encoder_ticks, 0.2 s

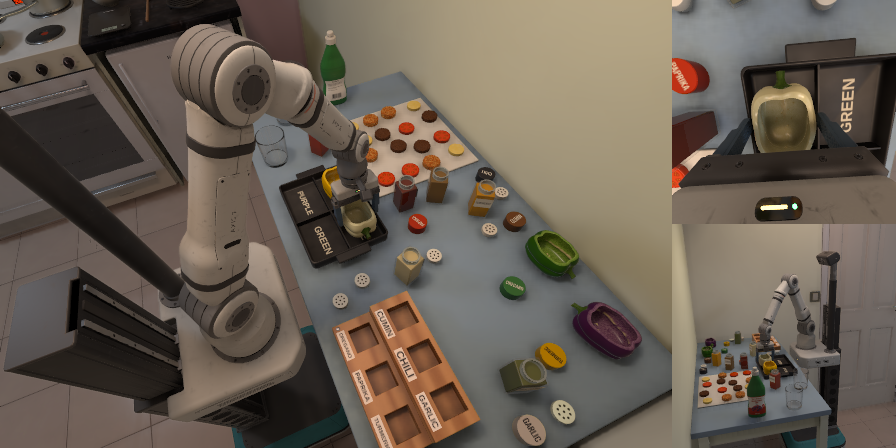R joints -30 21 126 -12 38 127, 418 172 54, 0 -14 -99, -100 -3 0, 94. Torso joints 605. Base. Camera 215 -316 787, 16 54 -83, 93 -37 -7
1709,2284,3481,1913,2479,3499,94,605,0,0,2048

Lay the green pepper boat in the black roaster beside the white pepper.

1713,2236,3465,1927,2540,3477,94,605,0,0,2048
